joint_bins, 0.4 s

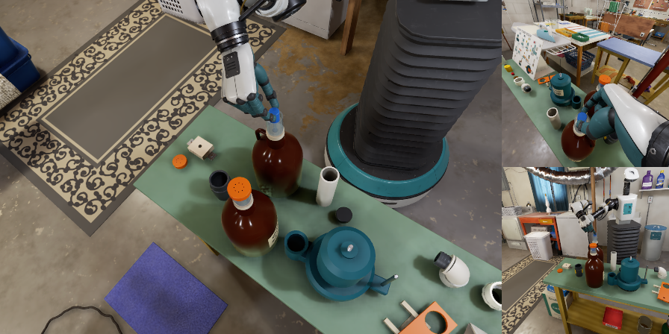R joints 44 56 94 78 -88 22, 538 -417 306, 2 50 -87, 100 -2 1, 8, tips 15 30 124, 16 61 125, 7 45 63, -10 43 56, -22 41 51. Torso joints 293. Base. Camera 923 -320 817, -44 -19 -88, -21 97 -11

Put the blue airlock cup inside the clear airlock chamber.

128 128 128 128 128 128 44 127 116 130 126 140 130 128 127 129 128 128 128 128 128 130 128 128 128 128
